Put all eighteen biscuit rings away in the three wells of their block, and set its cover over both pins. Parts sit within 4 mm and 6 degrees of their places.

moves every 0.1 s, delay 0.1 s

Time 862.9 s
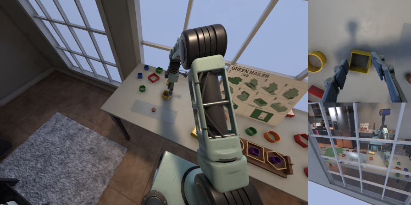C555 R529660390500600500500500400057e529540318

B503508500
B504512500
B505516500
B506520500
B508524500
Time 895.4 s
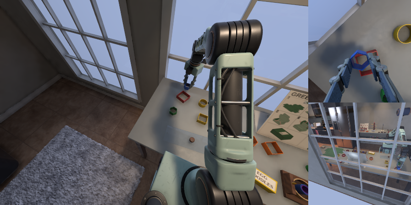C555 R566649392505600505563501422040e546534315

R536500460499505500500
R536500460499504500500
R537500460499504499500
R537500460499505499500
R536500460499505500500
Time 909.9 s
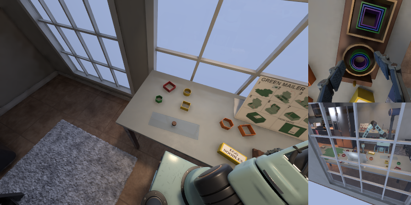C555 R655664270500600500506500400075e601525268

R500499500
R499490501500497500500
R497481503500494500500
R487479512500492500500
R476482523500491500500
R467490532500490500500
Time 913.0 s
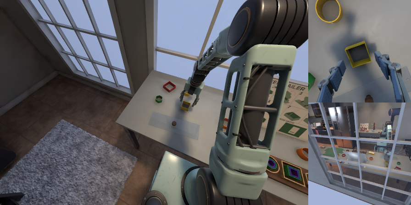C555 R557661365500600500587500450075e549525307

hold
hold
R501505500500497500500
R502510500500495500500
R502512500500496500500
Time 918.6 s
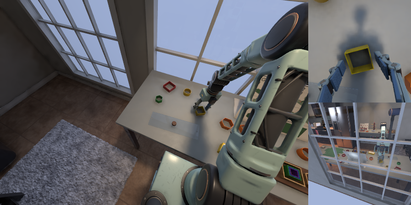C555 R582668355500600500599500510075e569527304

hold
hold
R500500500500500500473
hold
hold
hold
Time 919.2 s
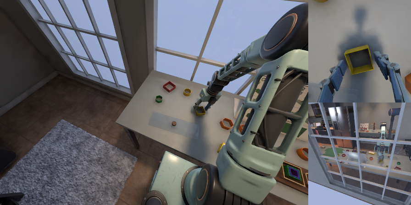C555 R582668355500600500599500510058e569527304

hold
hold
R500498500
R500490500500501500500
R501479499500503500500
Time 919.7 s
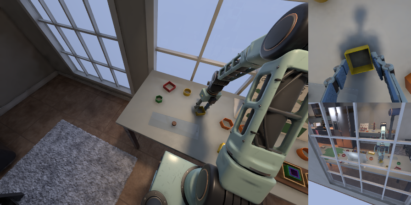C555 R582667355500600500599500510057e568526303

R508469492500505500500
R516465483500505500500
R526470474500505500500
R533479467499505500500
R536487464499505501500
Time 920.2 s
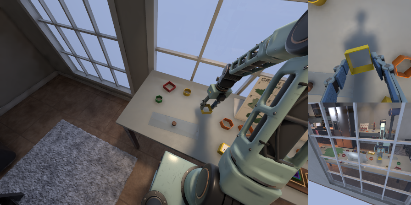C555 R590652346500600501600500502057e569516290

R538491462500506500500
R538495461500506500500
R538497462499505500500
R539499462499505500500
R538500462500506500500
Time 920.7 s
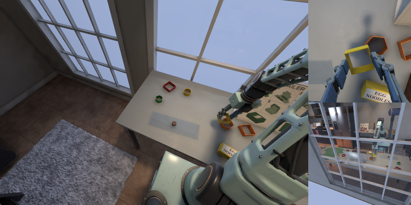C555 R611648326499600500600501492057e576513278

R537501462500506499500
R538501461500506499500
R538500462499505500500
R539500462499505500500
R538500463500505499500
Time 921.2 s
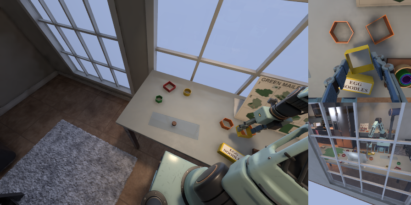C555 R634648303499600500598501480057e585514270

R538500461500506499500
R539500461500506500500
R539500462500505500500
R538500462500505499500
R538500462500506499500
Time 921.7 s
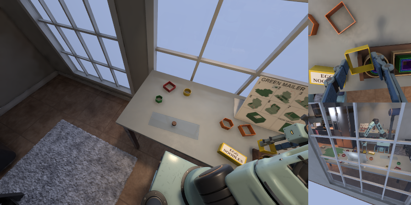C555 R653648284499600501596501471057e595518262

R537502462500506500500
R538504463499505500500
R534507466499505499500
R529510470500505499500
R521512479500505499500
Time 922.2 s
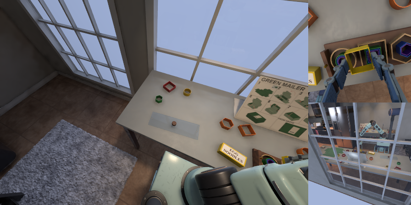C555 R672650264499600500592501462057e606526255

R513512487500504499500
R505507495
hold
R500500500
hold
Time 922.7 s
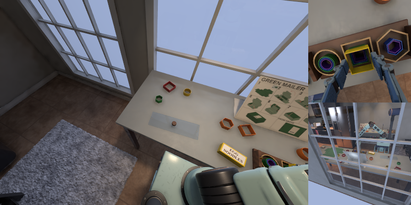C555 R677654259500600500591500458057e609529253

hold
R499501502
R499502502500501500500
R499504502
R500506501
R500510500
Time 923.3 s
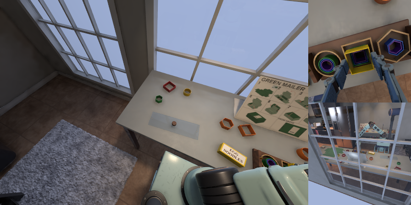C555 R677656260500600500590500457057e610530254

R500513500
R500514500
R500514500
R500510500
R500507500
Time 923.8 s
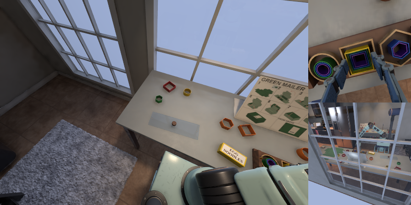C555 R677663260500600500590500457057e613533254

R500504500
hold
hold
R500501500500500500525
hold
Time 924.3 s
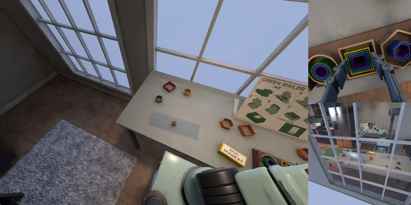C555 R677664260500600500590500457057e613534254

hold
hold
hold
hold
R500494500500498500500
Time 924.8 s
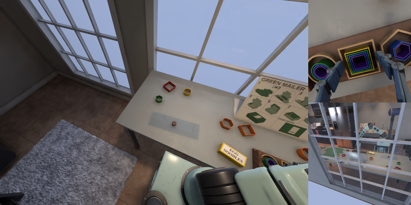C555 R677664260500600500590500457082e613534254

R500484500500496500500
R496482507500494500500
R490489520500492500500
R485495533500490500500
R481498540500490500500
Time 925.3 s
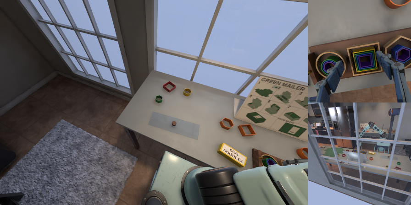C555 R673658268500600500595500469082e609529257

R479499545500491500500
R477500547500491500500
R477500548500490501500
R477500548500490501500
R478501547500491500500
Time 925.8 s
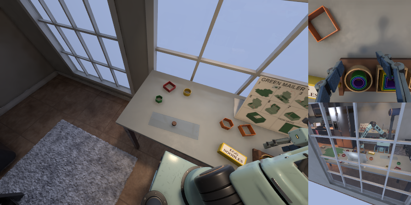C555 R661658293500600500599500486082e603527268

R477501547500491500500
R478502545500491500500
R481505540500491500500
R485508533501491500500
R490509522501493500500
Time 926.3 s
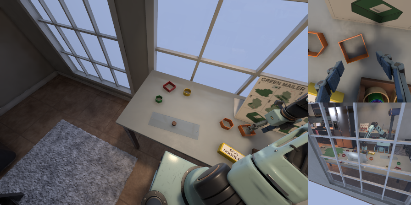C555 R650660316500600500600500503082e599528279

R495507512500496500500
R498504505500498500500
hold
hold
hold
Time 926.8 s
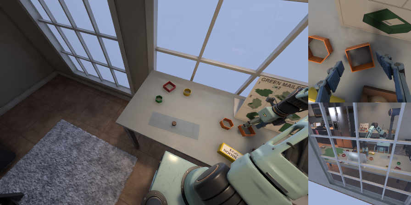C555 R649662319500600500600500507082e600530281

R500505499
R501509498
R501512498
R501512499
R500510499
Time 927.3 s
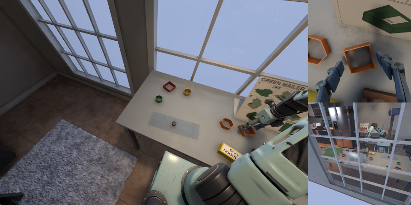C555 R649666318500600500600500507082e602532282

R500506500
R500503500
hold
hold
R500500500500500500473
hold
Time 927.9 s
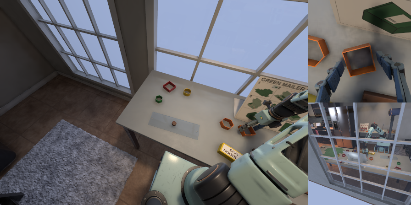C555 R649668318500600500600500507082e602533282

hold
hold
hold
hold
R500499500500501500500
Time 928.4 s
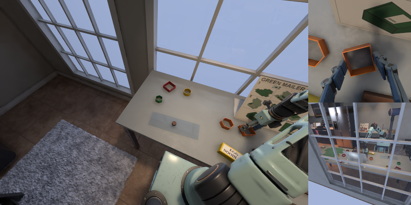C555 R649668318500600500600500507065e602533282

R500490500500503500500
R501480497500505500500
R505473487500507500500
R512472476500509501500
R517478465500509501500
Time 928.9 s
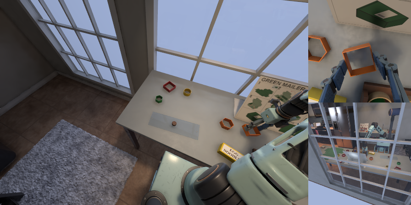C555 R652658313500600500600500496066e599527277

R521486458500509500500
R522493455500509500500
R522497454500509500500
R522500454500509500500
R522500454499509500500
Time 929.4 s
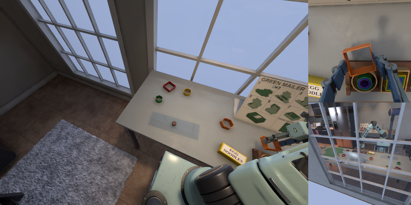C555 R663653288500600501598500479065e602525265

R522500454499509500500
R522500454500509500500
R520501457500510499500
R517501463500509499500
R513502473499507500500
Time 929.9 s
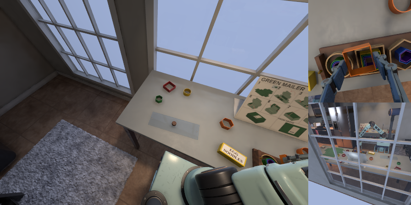C555 R674654265500600500593500463065e608528255

R510503481499506500500
R505503490
hold
hold
hold
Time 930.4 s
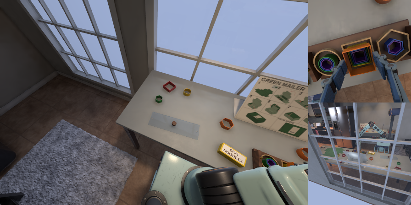C555 R677655260500600500591500458065e609529254

R500502501500501500500
R500504501
R500508501
R500512501
R500515500
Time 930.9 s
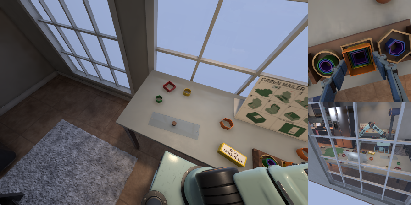C555 R677658260500600499590500457065e611531254

R500515500
R500513500
R500510500
R500505500
hold
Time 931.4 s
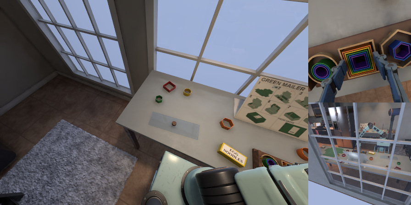C555 R677664260500600499590500457065e613534255

hold
R500501500501500500525
hold
hold
hold
R500499500
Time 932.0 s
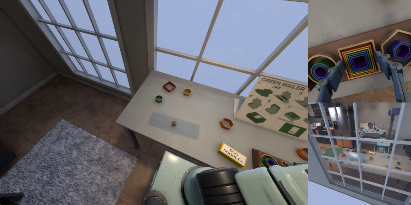C555 R677664260500600500590500457090e613534254

hold
R498495501
R496488504500501500500
R488487513500502500500
R476493526500503501500
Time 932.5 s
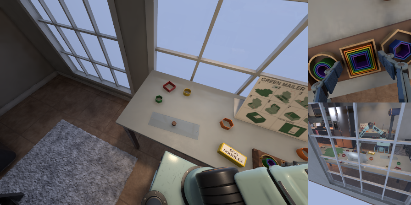C555 R676661261500600500590500456091e610531255

R466498536499503501500
R462499540499503500500
R461500540500503500500
R462500540500503500500
R461500541500503501500
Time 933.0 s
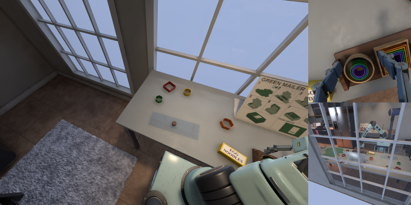C555 R657660281500600500587500451091e600523267

R461500541500503501500
R462500540500503501500
R462500541500503500500
R462500541500502500500
R461500541500502501500
